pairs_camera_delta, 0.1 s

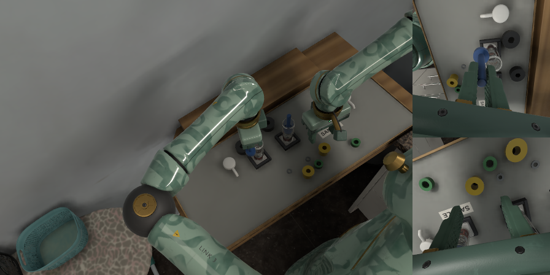R 326 -10 909, 21 49 85, -90 43 -3, 53. L 112 9 840, 18 46 87, -18 -85 49, 11. Base. Camera 978, -19 -45 -87

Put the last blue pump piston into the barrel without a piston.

R: position x=+19 y=+22 z=+29 rotation rx=+2.0 ry=+0.2 rz=+1.7 | L: position x=+14 y=-32 z=+5 rotation rx=+0.4 ry=+0.0 rz=-0.1 grip=-4 | base forward=+0 left=+0 turn_left=+0.0
